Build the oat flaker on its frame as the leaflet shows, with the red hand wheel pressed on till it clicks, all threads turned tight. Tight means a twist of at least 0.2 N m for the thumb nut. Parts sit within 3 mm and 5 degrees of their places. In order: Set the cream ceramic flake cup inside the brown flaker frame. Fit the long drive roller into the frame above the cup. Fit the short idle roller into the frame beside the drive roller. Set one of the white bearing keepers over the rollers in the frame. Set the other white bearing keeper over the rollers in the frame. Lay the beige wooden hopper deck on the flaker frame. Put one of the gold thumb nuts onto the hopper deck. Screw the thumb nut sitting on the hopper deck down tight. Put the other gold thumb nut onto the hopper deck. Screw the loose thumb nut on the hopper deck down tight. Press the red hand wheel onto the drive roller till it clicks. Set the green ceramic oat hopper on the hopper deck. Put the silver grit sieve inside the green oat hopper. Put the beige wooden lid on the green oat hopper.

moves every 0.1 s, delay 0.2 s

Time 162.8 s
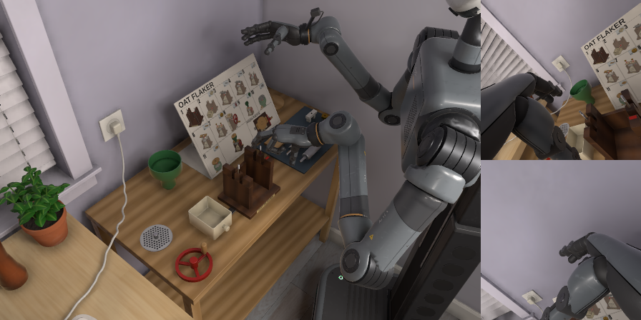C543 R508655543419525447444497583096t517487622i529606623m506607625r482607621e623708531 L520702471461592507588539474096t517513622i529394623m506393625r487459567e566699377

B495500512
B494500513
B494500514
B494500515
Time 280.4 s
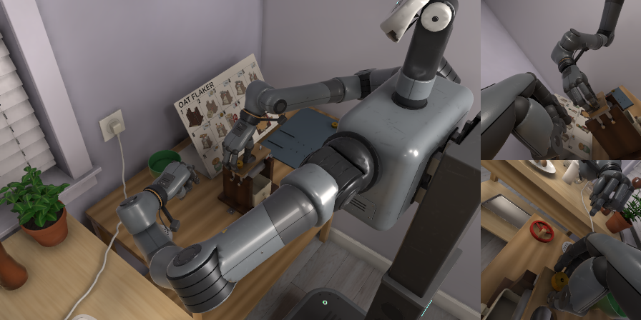C543 R495721481500600501446501416031t516523623i526570624m506570625r487540567e589676525 L462707450533575558463567435000t523456580i524452624m506456575r487460567e478651343

R499499500500445499500
R499499500500445499500t500505500i500496500m500495500
R499499500500445499500
R499498500500457499500t500505500i500496500m500495500e465481479
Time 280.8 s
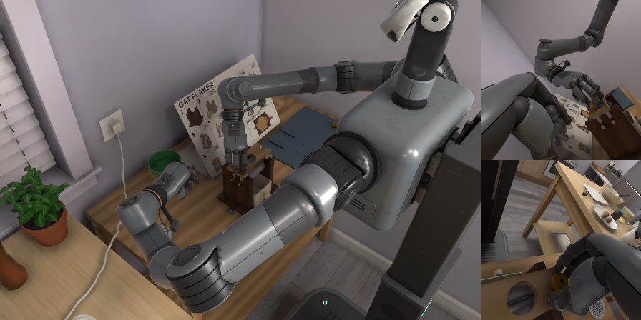C543 R495721481500600500525500403031t516523623i526570624m506570625r487540567e569668519 L462707450533575558463567435000t523456580i524452624m506456575r487460567e478651343

R500498500500479499500t500501500m500499499
Rt502513496i500494498m500493497r500500499
R501500501500499500500t504532487i499484495m500484493r500500497
R501500501500512500500t506540480i498480492m500480490e507497509
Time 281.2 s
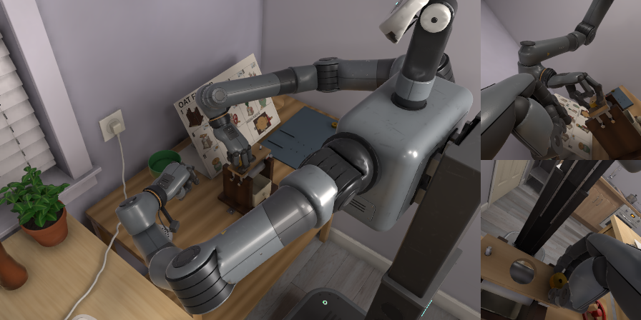C543 R494721480501600499568499427022t516528624i525567625m506566624r487540567e560663514 L462707449533574558463567435000t523456580i524452624m506456575r487460567e478651343

R501500500501534500500t506540479i498480492m500479490r500500497
R502500500500550500500t507541478i498479492m500479489r500500497
R502499500500555501500t506538480i498480492m500480490r500500497
R502500499500555500500t505534484i499483494m500483492r500500497
